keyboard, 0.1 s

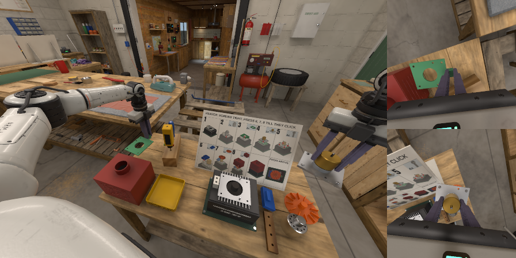R 431 338 267, 0 100 0, 68 0 -73, 49. L -251 465 545, 0 100 -1, 44 1 90, 13. Base. Camera 577, 0 61 79, 100 0 0

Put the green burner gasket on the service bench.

R> x10 L> a2 f22 w1 q2 x13
